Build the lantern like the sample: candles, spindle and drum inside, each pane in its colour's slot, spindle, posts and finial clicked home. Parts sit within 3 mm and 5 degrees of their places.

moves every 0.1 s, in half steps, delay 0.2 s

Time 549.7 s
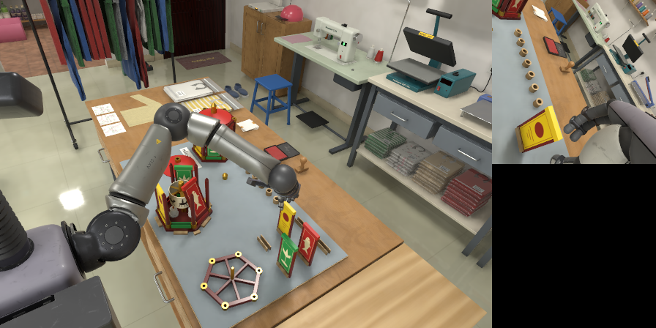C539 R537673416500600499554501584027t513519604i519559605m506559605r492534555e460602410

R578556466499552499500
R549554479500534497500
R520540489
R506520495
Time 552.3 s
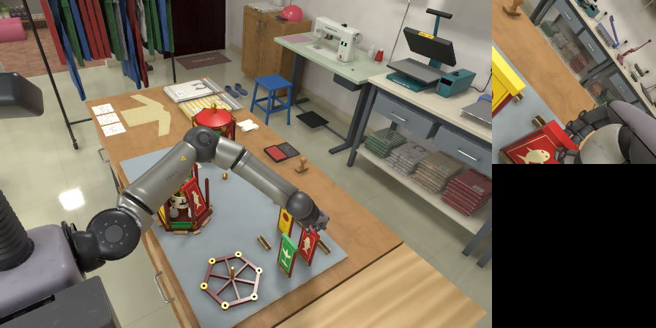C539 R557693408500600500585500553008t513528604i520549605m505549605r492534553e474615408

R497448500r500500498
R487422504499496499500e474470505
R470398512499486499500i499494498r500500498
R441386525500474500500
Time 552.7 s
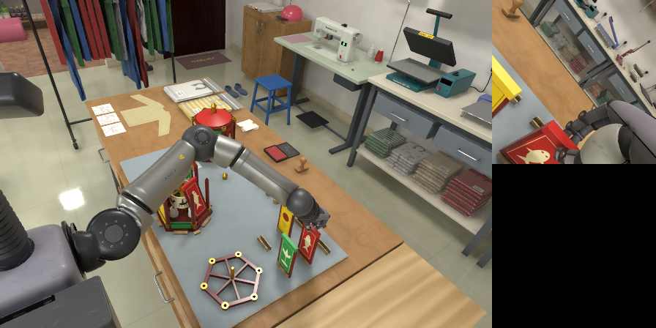C539 R557689408500600500584500553008t513528604i520548606m505549605r492534551e473614409

R410388538500458500500
R382400550500446500500r500501498
R365416558500438500500
R356428563501432501500
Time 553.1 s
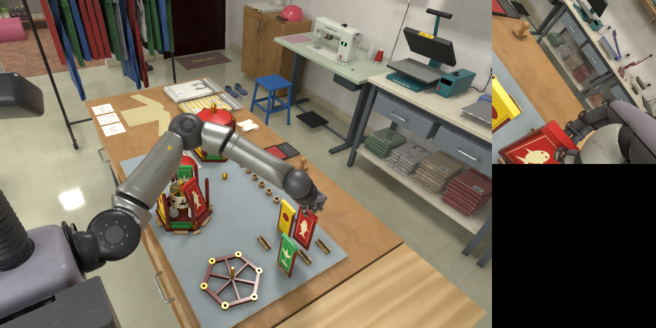C539 R550673411501600500578500563008t513528604i520548606m505549605r492534549e464606410

R352440564501430501500
R349448567500428503500r500501499
R348452568499426501500
R345456568499426501500
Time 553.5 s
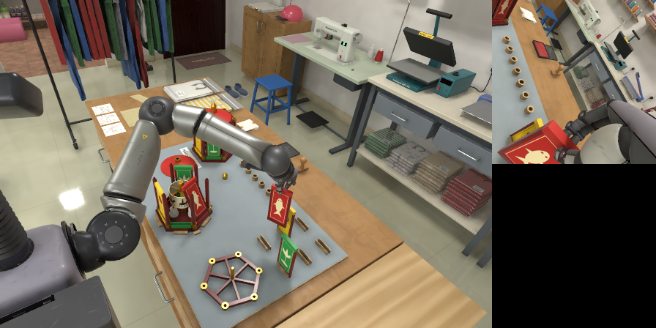C539 R529660421501600500551499586008t513528604i520548606m505549605r492535548e448597411

R345458568500426500500
R343458567500426500500
R345458568500426500500
R345458568499426501500
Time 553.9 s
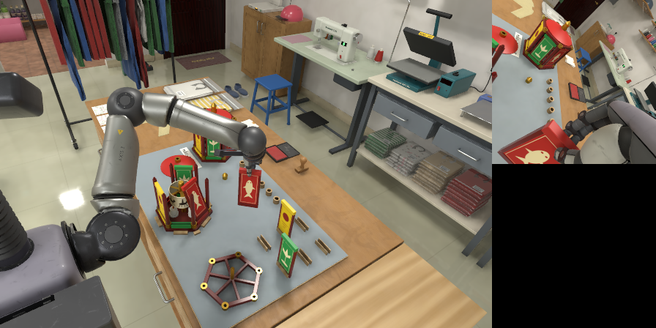C539 R505653432501600500514500599008t513528604i520548606m505549605r492536547e432592409

R345460568500426503500
R346460567500426503500
R345462565501426501500
R345466565500426500500
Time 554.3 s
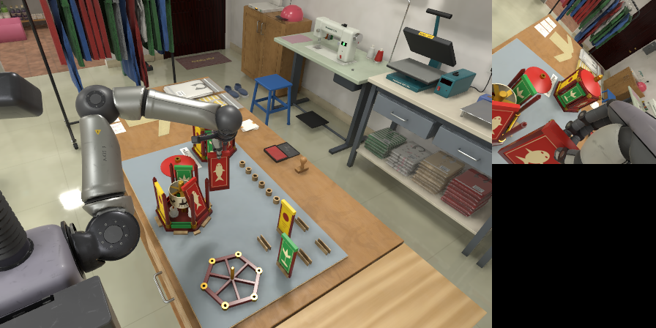C539 R480646443501600500473500596008t513528604i520548606m505549605r492536547e418590405

R343472567500424500500
R346484567500426500500
R352500564500430503500
R375518554501442501500
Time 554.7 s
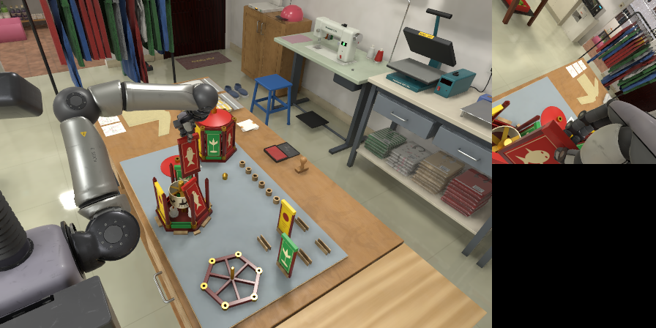C539 R456641454501600500437500577008t513528604i520548606m505549605r492536547e409590401

R411534537501458501500
R448536521501476501500
R476526506m500494497
hold
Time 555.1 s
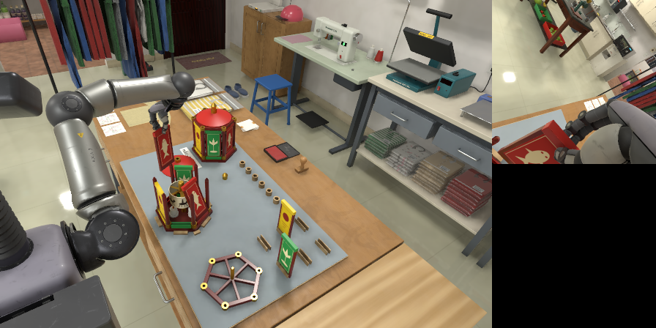C539 R435643464501600500414500551008t513528604i520548606m505549605r492536547e405593402

R497502497
hold
hold
R502514496499502501500
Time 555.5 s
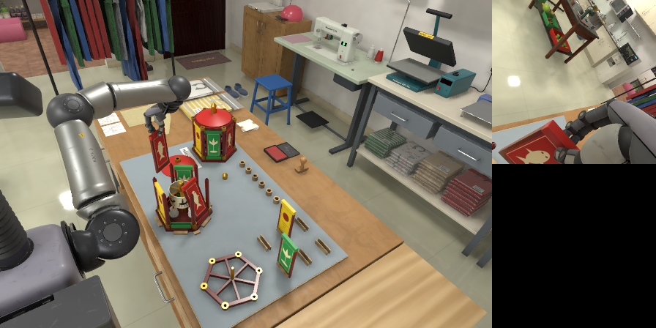C539 R432646465500600500412500547008t513528604i520548606m506549605r492536547e404594403

R503534494498502504500
R503564494
R502586496
R500604497
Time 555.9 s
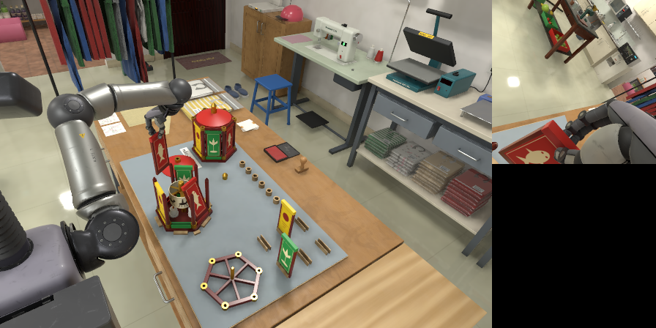C539 R432649465499600500412499548008t513528604i520548606m506549605r492536547e404595403

R497612497
R497616497
R499616496
R500600497
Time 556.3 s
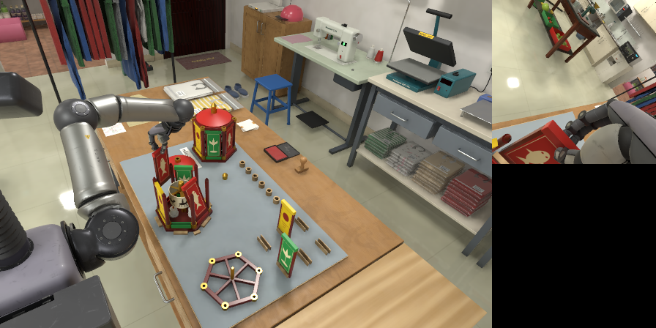C539 R432666464498600499412498548008t513528604i520548606m506549605r492536547e404600407

R500578497
R500548497
Rt502511497
hold
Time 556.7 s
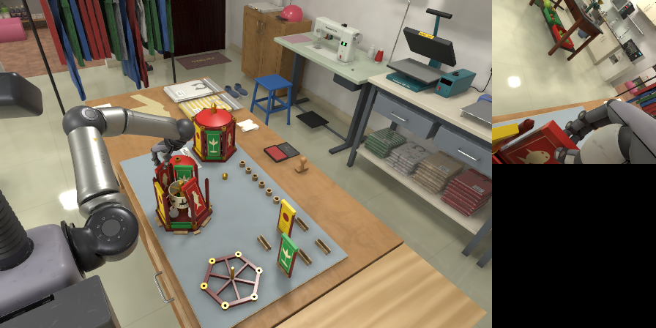C539 R432682465498600499412498548008t513528604i520548606m506549605r492536547e405607412

hold
hold
R499498499500498500500
R499500499500496500500
R497510497500494500500
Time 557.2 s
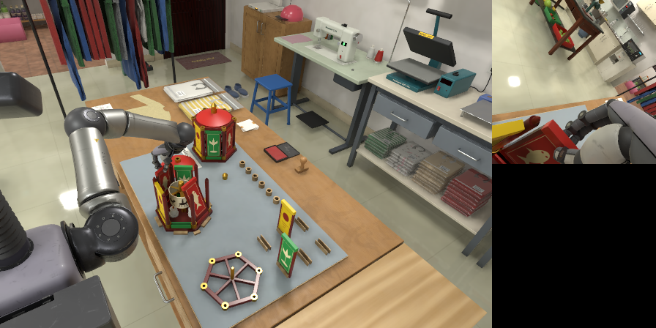C539 R432684464498600500412498548008t513528605i520548606m506548605r492536547e405608413

R497518497
R499528496
R500530497501500499500
R500524497
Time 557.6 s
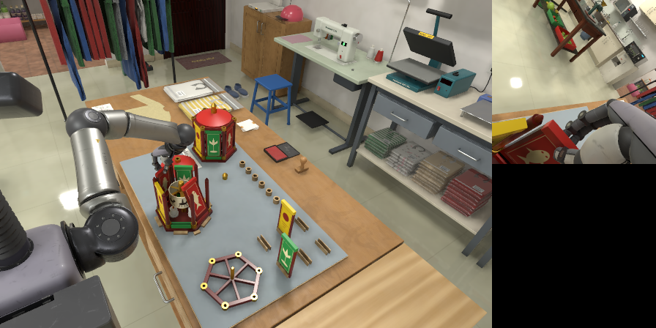C539 R432686464498600499411498545008t513528605i520548606m506548605r492536547e405609413

hold
hold
hold
hold
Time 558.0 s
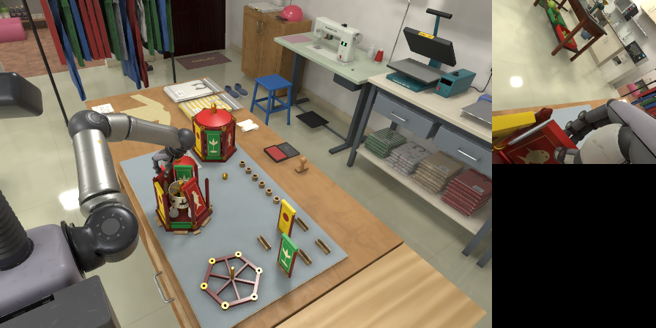C539 R432689464498600500411499545008t513528605i520548606m506548605r492536547e406611414

Rt501506499i499496499m499498499
Rt500501500i500499500m500499500
Rt500499500i500502500m500502500
Rt500497500i500503500m501503500
Rt500496500i500504500m500504500
Rt500492500i500509500m500508500r500499502
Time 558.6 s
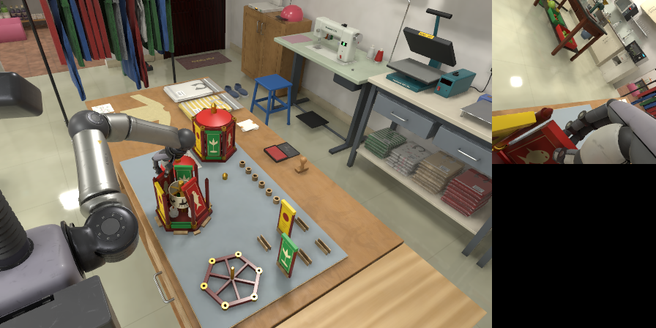C539 R432689464499600500411499546010t513527605i520549606m506549605r492536547e406611414

Rt500490499i500513499m500512500r500499504
Rm499510500r500499504
Ri500506500r500499505
Rt499498500i500502500r500499505
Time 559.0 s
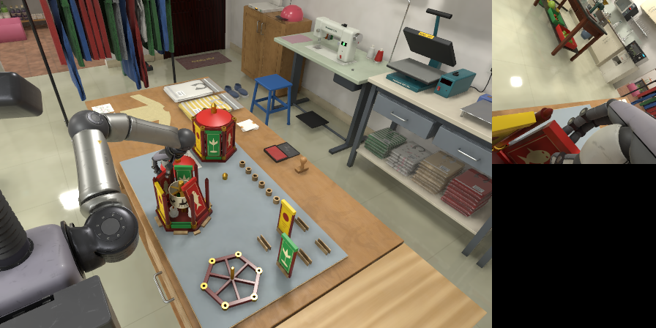C539 R432689464499600500411499546025t513520605i520557606m506557605r492535548e406611414

Rm500501500
hold
Rr500500501
hold
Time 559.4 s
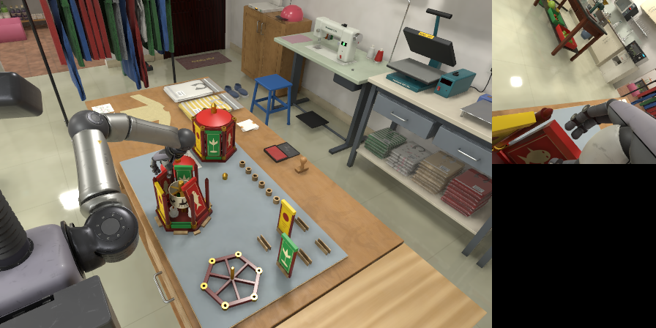C539 R432689464499600500411499546036t513515604i520564605m505563605r492534554e406611414

hold
R499482499
R502462496t500504500i500496500m500496500
R513436491497500494500t500505500i500495500m500495500
R530420480495500488500t500501500i499500500m500499500
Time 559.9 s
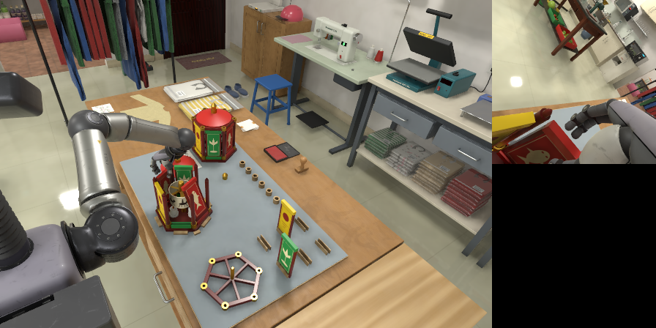C539 R432688464499600500411499546036t512515604i520564605m505563605r492534555e406611414

R565422464488502476500t500505499i500498499m500498499
R594438448483502464500t500501500i500499500m500499500
R607468441479502460500t500503500i500497500m500497500
R601498444480502461500t501506499i500497500m500496499r500500498
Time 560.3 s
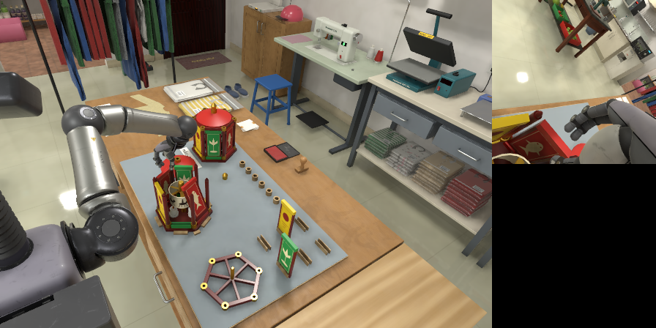C539 R438677461506600496411507546028t513520604i520560605m505560605r492534555e405606411

R574526459484502471500t501510498i499495499m500494498
R543540476491500481500t500499500i500500501m500501500r500500501
R519536488i500502501
hold
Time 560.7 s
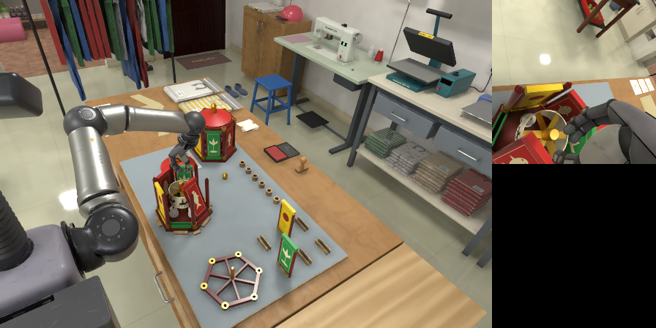C539 R454677453525596486415529545017t513526603i519556604m505555604r492534554e405607412

hold
hold
hold
R497516497503510497500
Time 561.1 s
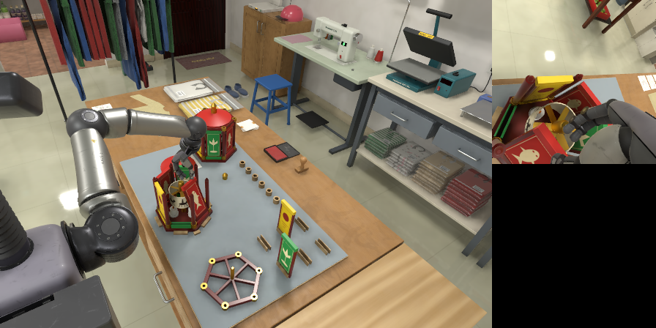C539 R456681452528595485416532544025t513521604i520559606m505558605r492534556e405610413

R500532497504518496500t500503501i500494500m500497501
R503542494504518496500t500504501m500496501
R506540495t500505500i500494499m500495500
R506528495t500506500i500493500m500494500
Rt500506500i500494500m500494500
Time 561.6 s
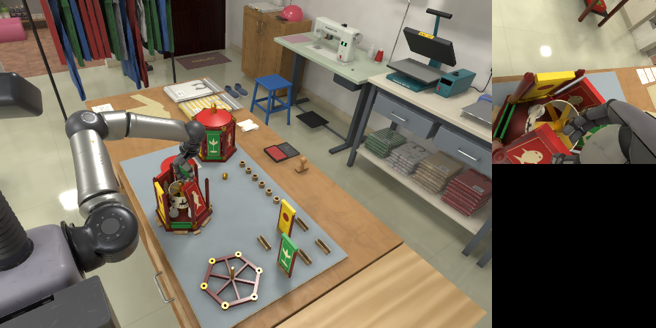C539 R456684452528595485420532550021t513522605i520555606m505557606r492534556e404611414

Rt500505500i500495500m500495500
Rm500494500
Rt500502499m500498499
Rt501507498i499496499m500497499r500500499
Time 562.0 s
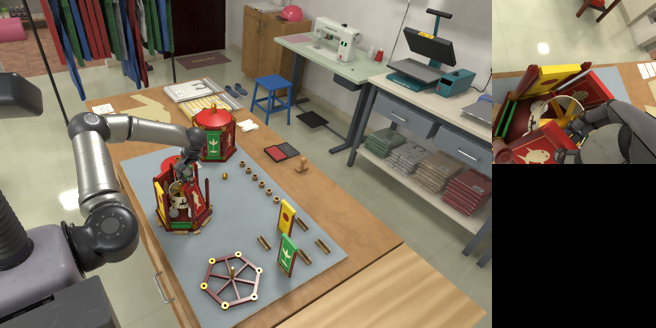C539 R457688451528595484421532552010t513527605i520549606m505550606r492534556e405613415

Rt501512496i499494498m499496497r500500498
Rt501515495i499493497m499495497r500500497
hold
Rt501513496r500500498
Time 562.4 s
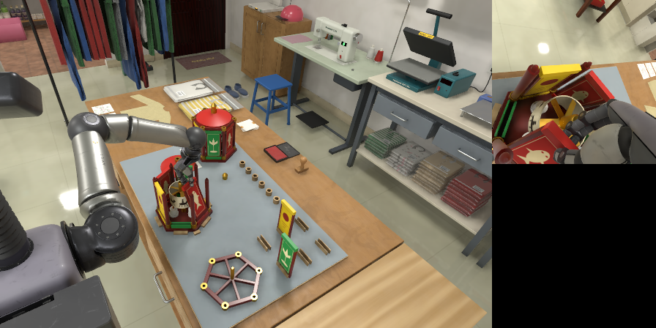C539 R457688451528595484421532552009t513528605i520548606m505549606r492534555e405613415

Rr500500498
R499496499t502513496m500494498r500500498
R500490497501500501500
R502484496503498506500r500500498
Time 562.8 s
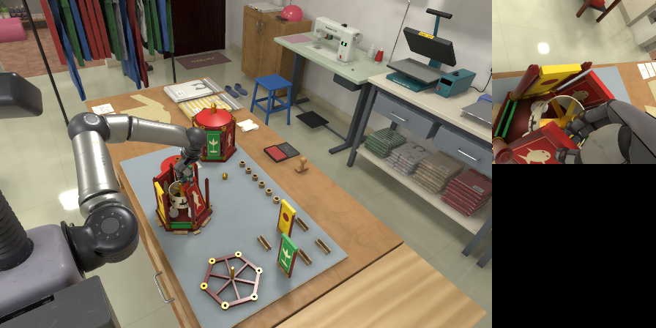C539 R457688451528595484421532552008t512528605i520548605m505549605r492534552e405613415

R512478489508496514500
R525474482512494524500
R536476477516492532500r500501498
R545480475517490533500
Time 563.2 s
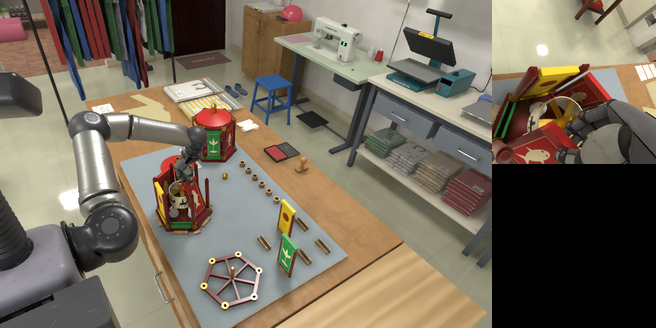C539 R457687451526596486420529552008t512528605i520548605m505549606r492534550e406611415

R545488475517490533500
R540492476515492530500
R527496483509494522500r500501499
hold
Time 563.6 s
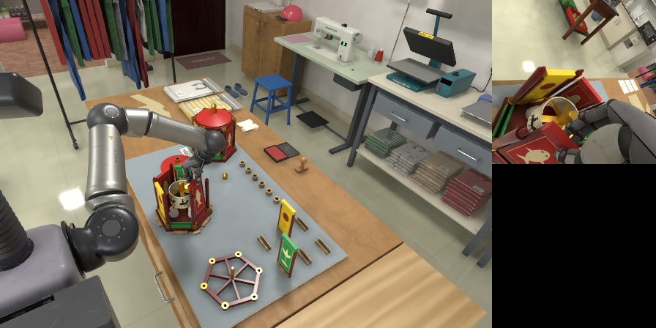C539 R463684448509599496414510549008t512528605i520548605m505549606r492535548e419607417

hold
hold
hold
hold
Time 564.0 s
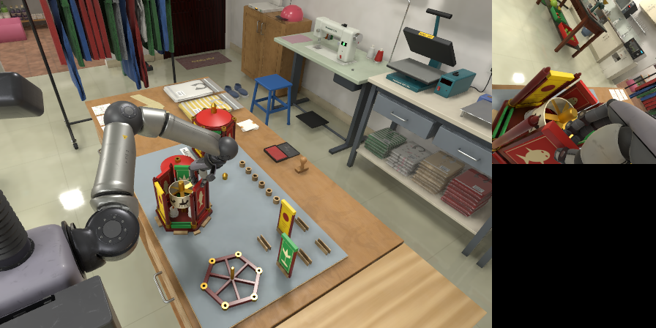C539 R466683446500600500412500547008t512528605i520548605m505549606r492536547e427606418

R499500496504504499500
R500500494507506499500
R499500493507506499500
R499498496
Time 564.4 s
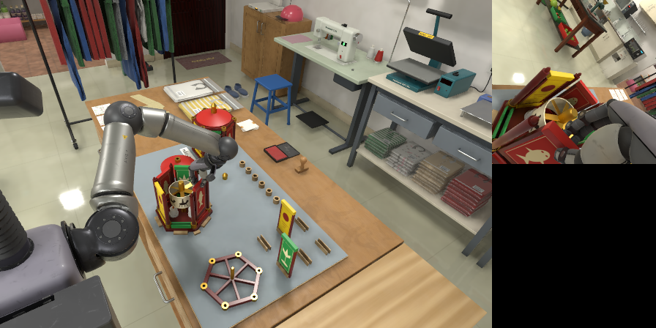C539 R466683446500600500412500547008t512528605i520548605m505549606r492536547e427606418

hold
hold
R497498500501502501500
R496500498
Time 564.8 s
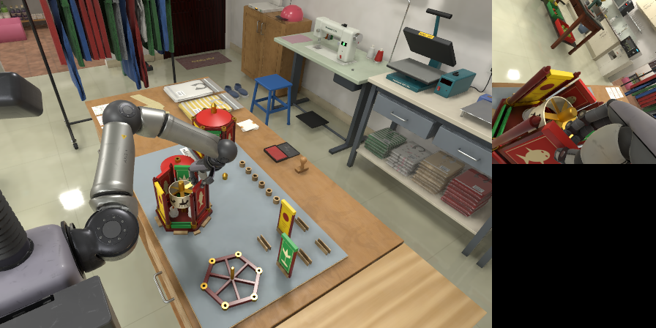C539 R467684446500600503413499550008t512528605i520548605m505549606r492536547e426605417

hold
R497504497
R499512499
R499520499
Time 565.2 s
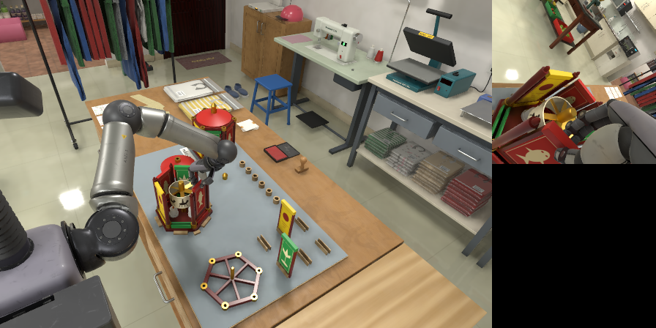C539 R466684446500600504414498550008t512528605i520548605m505549606r492536547e426605417

R499528499
R500530500
R500524500
hold
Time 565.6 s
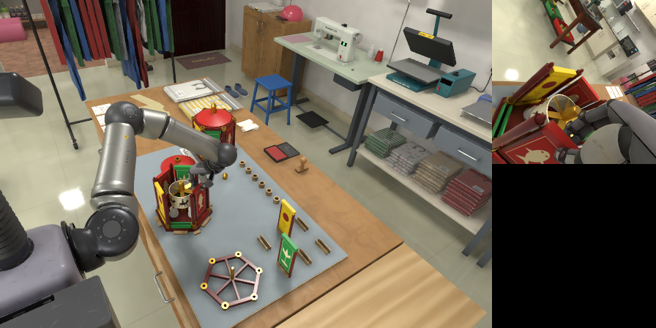C539 R466687446500600504414498550008t512528605i520548605m505549606r492536547e427606418

hold
Rt503513496m500494497
hold
hold
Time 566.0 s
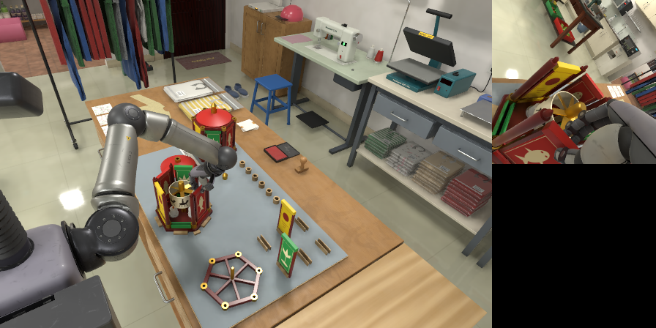C539 R466690446500600504414498550008t512529605i520548605m505549606r492536547e428608419

Rt501507498i499497499m500497499
Rt499500500i499500500m499500500
Rt499498500i500501500m500502500
Rt500497500i500503500m500503500
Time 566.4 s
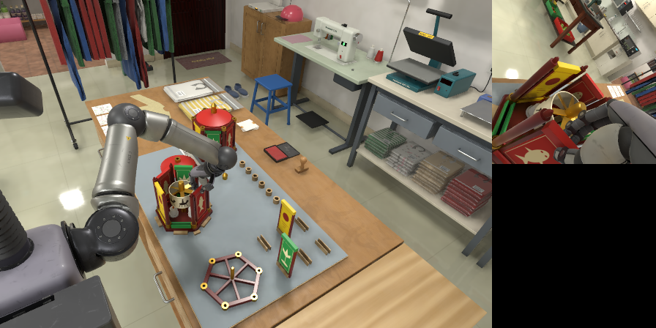C539 R466690446500600504414498550008t513528605i520549605m506549606r492536547e428608419

Rt500497500i501504500m500504500
Rt500493500i500508500m500508500r500499502
Rt500489500i500513500m500512500r500499504
Rr500499504
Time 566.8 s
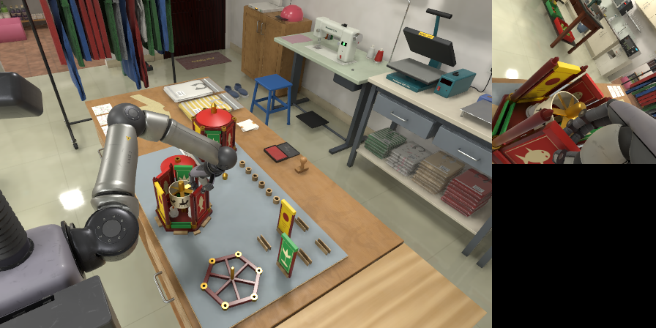C539 R466690446500600504414498550015t513525605i520552605m506553606r492536547e428608419

Rr500499505
Rr500499504
Rr500499504
Rr500500502
